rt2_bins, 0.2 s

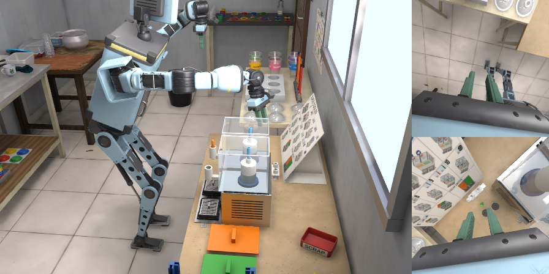R 684 -287 257, 22 -13 -97, -50 -86 0, 29. L 333 318 419, 0 0 -100, 0 -100 0, 25. Base. Camera 666 -1913 1109, -13 86 -50, 99 13 -3

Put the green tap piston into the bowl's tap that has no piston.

0 128 128 94 128 128 128 187 128 128 128 128 128 128 196 128 128 128
